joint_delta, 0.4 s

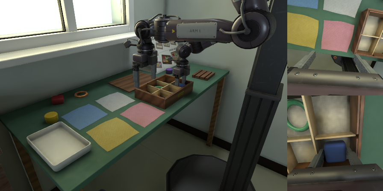R joints -13 13 -29 85 -14 -67 48, 299 -117 34, 0 0 -100, -7 -100 0, 62. L joints -28 2 -4 117 11 -89 -7, 308 221 180, 0 0 -100, 0 -100 0, 110. Torso joints 930. Base. Camera -126 826 482, 53 -72 -45, -81 -59 0

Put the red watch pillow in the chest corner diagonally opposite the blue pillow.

R488502510531493480501501 L499500500501500500500500 B500500500
